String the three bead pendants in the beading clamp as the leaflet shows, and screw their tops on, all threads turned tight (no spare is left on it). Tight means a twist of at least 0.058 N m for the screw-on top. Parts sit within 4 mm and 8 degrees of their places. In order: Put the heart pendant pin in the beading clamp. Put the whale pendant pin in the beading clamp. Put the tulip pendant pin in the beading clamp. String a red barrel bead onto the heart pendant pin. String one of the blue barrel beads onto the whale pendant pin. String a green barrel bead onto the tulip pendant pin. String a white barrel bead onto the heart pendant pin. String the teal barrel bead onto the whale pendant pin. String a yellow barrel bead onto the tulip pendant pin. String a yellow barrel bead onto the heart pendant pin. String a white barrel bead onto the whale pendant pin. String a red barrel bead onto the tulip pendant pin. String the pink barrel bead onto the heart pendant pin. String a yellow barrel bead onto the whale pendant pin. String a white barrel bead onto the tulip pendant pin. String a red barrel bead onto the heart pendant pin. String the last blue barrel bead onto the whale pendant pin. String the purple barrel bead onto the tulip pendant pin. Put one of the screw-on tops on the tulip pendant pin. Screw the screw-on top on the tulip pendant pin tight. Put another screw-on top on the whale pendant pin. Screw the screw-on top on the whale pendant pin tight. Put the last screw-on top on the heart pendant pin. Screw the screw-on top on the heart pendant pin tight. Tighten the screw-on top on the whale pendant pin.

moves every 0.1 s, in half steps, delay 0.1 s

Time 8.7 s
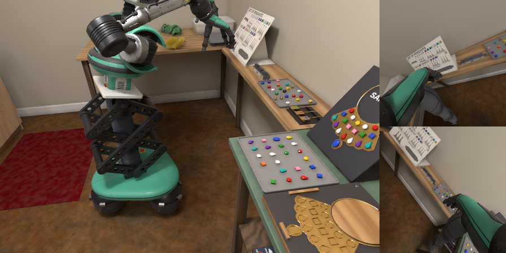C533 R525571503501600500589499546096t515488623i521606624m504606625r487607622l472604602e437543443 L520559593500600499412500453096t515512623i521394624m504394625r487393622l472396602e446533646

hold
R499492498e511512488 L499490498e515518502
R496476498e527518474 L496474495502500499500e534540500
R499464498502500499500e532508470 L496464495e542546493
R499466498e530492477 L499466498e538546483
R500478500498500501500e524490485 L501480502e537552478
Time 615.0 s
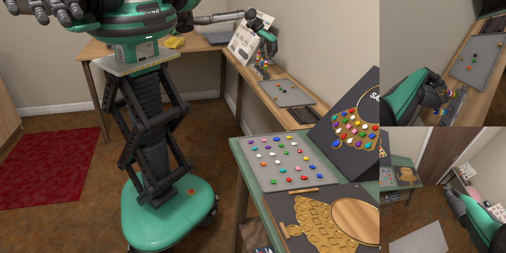C533 R444517354501600500570499428029t555604574i527643597m505653602r482645597l460623585e354499404 L597603567501600499408501539010t515465625i521439626m504441625r487440621l472441609e491558575

Li500500499m500505500r500504500l500505500
Lm500505500r500504500
Lt500498499i500499500m500502500l500502500
Lt501493499i500502500m500499500l500499500
Lt501489497i500504499m500499499
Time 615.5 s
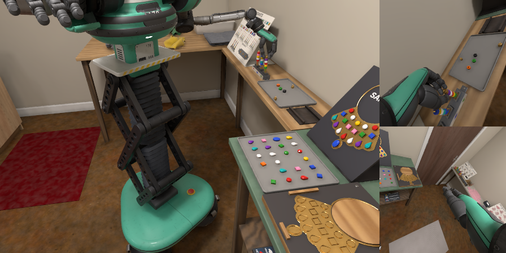C533 R444517354501600500570499428029t555604574i527643597m505653602r482645597l460623585e354499404 L597603567500600499408501539008t515466624i521438625m504447625r487446621l472446609e491558575

Lt501488497i500506499m500501499
Li499507498
Li499508497r500501500
Li499510497m500501500r500502500l500501500
hold
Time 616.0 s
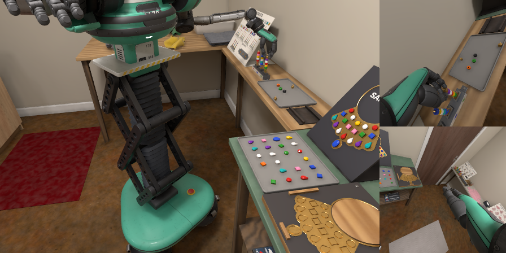C533 R444517354501600500570499428029t555604574i527643597m505653602r482645597l460623585e354499404 L597603567501600499408501539003t514461624i521438625m504448624r487446621l472445609e491558575

hold
L500500500500508500500t502487495i500511496m500502499
L501500502501516502500t503486495i500512496
L501500502501526502500
L503500503500534500500i499512496
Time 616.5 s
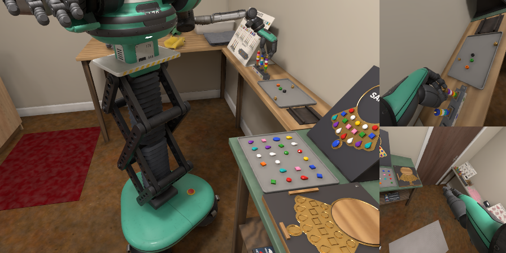C533 R444517354501600500570499428029t555604574i527643597m505653602r482645597l460623585e354499404 L597603567500600500413500549002t515461624i522438625m504450623r487448621l472446609e494557576

L503500503500538500500
L501500502500538500500
L501498502500538500500
L501500502500538500500t501489496i499511497
L503500500498538501500t500494498i499509498m500498501
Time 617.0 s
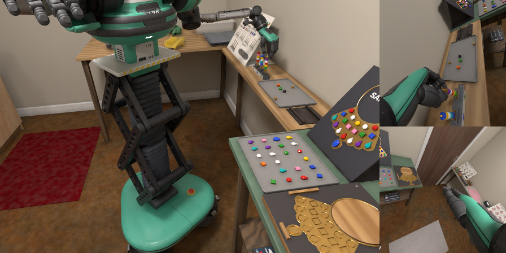C533 R444517354501600500570499428029t555604574i527643597m505653602r482645597l460623585e354499404 L597603568501600500436501577002t515461624i522438626m504450623r487448621l472446609e501555577

L503500500498538501500t500496499i499508498
L503500500500538500500
L502500499500538500500
L502500499500538500500t501494498i500507498
L502500499501536502500
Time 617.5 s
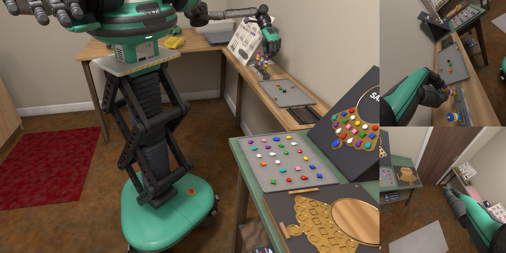C533 R444517354501600500570499428029t555604574i527643597m505653602r482645597l460623585e354499404 L598603568501600499468501595004t515463624i521439626m504448624r487448621l472446609e512552577

L502500499501536502500
L503500500500536500500
L503500500500530500500
L502500499500520500500
L500500500500510500500
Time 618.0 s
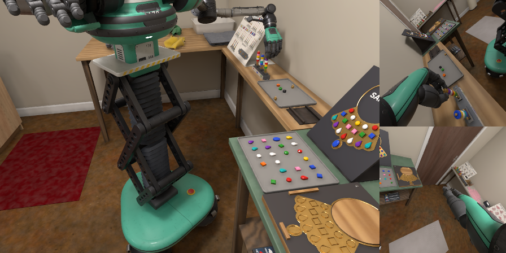C533 R444517354501600500570500428029t555604574i527643597m505653602r482645597l460623585e354499404 L598603567501600499496501600004t516463624i521439626m504448624r487448621l472446609e520548576

hold
hold
hold
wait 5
L500500497500502500500t500496499i500504499
L499500496500504500500t500499500i500501500
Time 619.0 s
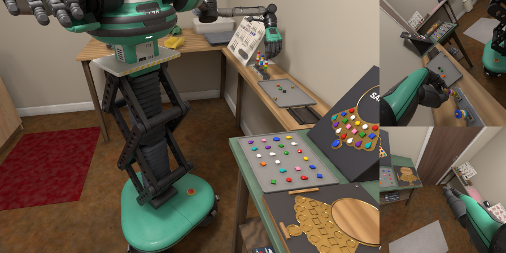C533 R444517354501600500570499428029t555604574i527643597m505653602r482645597l460623585e354499404 L598603567500600499497501600004t516463624i521439626m504448624r487448621l472446609e521548576

Lt500501500i500499500m500499500r500499500l500499500
Lt500502500i500498500m500498500r500498500l500498500
Lt500502500i500498500m500497500r500497500l500497500
Lt500503500i500497500m500496500r500496500l500496500
Lt500508500i500493500m500489501r500492500l500490500
Li500495500m500489501r500491500l500491500
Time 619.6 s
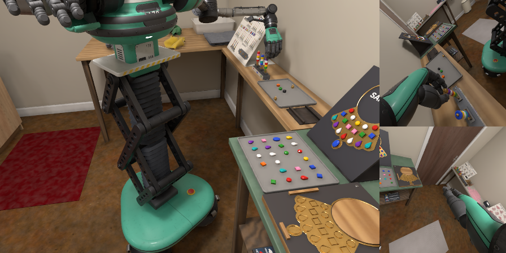C533 R444517354501600500570499428029t555604574i527643597m505653602r482645597l460623585e354499404 L598603567500600499499501600012t516466625i522435626m504445624r487444621l472442609e521548576

Li500498500m500491501r500490500l500493500
Lt499503500i499502499l500494500
Lm500498500
hold
hold
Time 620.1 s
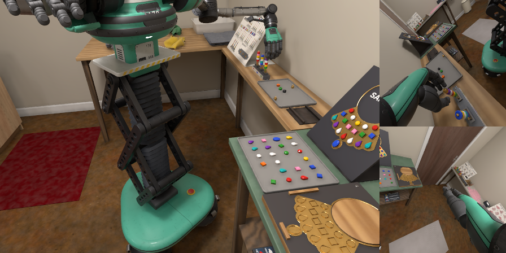C533 R444517354501600500570499428029t555604574i527643597m505653602r482645597l460623585e354499404 L598603567500600499499501600025t515473624i521433625m504433625r487433621l472430609e521548576

hold
hold
L498498501500484500500
L498498501502466499500
L496500501502446499500e443518510
L494498500500430500500
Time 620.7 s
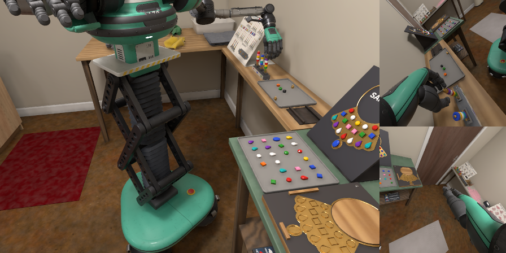C533 R444517354501600500570500428029t555604574i527643597m505653602r482645597l460623585e354499404 L598603567501600500475500597025t515473625i521433625m504433625r487433621l472430609e514551577

L493498501500424500500
L496498501500424500500t500496500i500501500m500503500r500502500l500503500
L497500500499422498500t500494500i500504500m500505500r500504500l500505500
L497500497499426498500t500494500l500506500
L499498498500442500500t500495500i500504500m500505500r500504500l501506500
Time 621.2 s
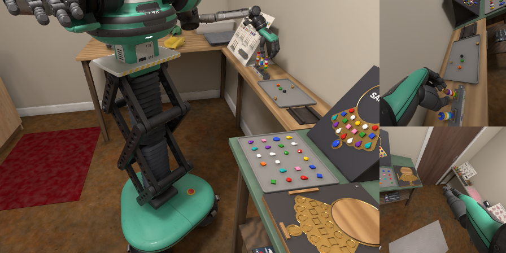C533 R444517354501600500570500428029t555604574i527643597m505653602r482645597l460623585e354499404 L597603567500600500418500557017t515469625i521436625m504437625r487436621l472435610e495557576

L500498497500462500500t500495500i500504500m500505500r500504500l501506500
L502500499500480500500t500495500i500504500m500505500r500504500l500506500
L500502500500492500500t500495500i500504500m500505500r500504500l500506500
Lt500500499i500499500m500505500r500504500l500506500e497496503
Lm500505500r500504500l500505500
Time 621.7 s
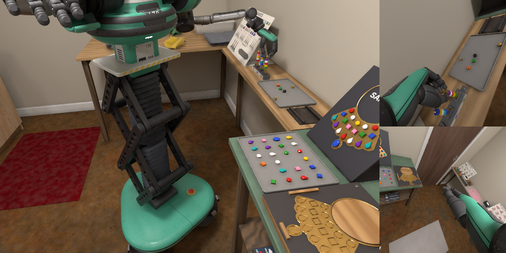C533 R444517354501600500570500428029t555604574i527643597m505653602r482645597l460623585e354499404 L597603567500600500408500540008t515465625i521439626m504445625r487442621l472444610e492557576

L500502500500500500500t500498500i500501500m500503500r500505500l500502500
L500500500t501491498i500505499m500500499r500504500
Lt502485496i500509498m500501499
L498500501500506500500t502481493i500511496m500502498
L498500501500514500500t502483494
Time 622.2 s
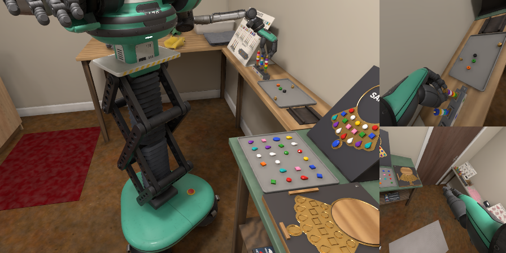C533 R444517354501600500570499428029t555604574i527643597m505653602r482645597l460623585e354499404 L597603567500600500409500541003t515461624i521438626m504448624r487447621l472446610e492557576

L500500500498526501500i499513496r500501500
L501500502500534500500t502486495i499514496
L503500500500538500500i499515495
L503500500500538500500
L503500500500538500500
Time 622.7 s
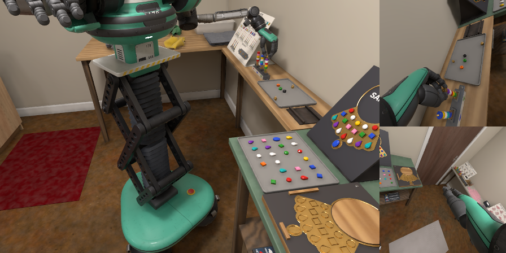C533 R444517354501600500570499428029t555604574i527643597m505653602r482645597l460623585e354499404 L597603567500600500425500567001t514460624i522438626m504449623r487448621l472446610e498555577

L502500499500538500500
L502500499500538500500t502489496i498513496
L501500502500538500500t502491497i498511496m500499500
L501498502500538500500
L502498499500538500500i499512496
